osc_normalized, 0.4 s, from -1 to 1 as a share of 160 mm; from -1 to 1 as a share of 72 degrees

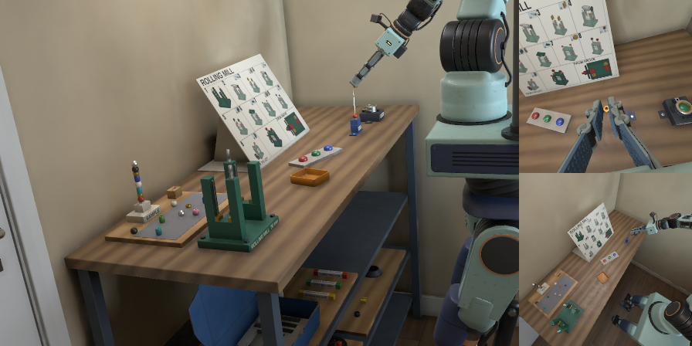R 420 -464 177, 71 6 -71, 8 -100 -1, 12. Base. Camera -129 1299 516, 44 -84 -31, -90 -43 -12

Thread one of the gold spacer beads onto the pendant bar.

[-0.002, -0.152, -0.020, -0.002, 0.000, -0.074, 0.86, 0.000, 0.000, 0.000]
